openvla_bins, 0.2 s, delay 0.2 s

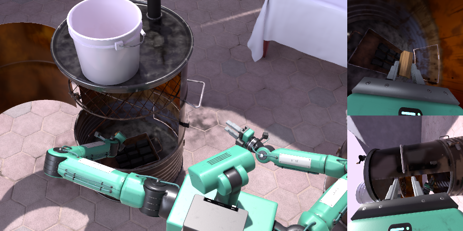R 244 48 1856, -71 -56 43, -2 63 78, 36. L -271 120 2129, 11 -14 98, 67 -72 -18, 35. Camera 2065, 2 -67 -75

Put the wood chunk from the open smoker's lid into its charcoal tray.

128 128 128 128 128 128 83 121 135 155 115 111 138 52
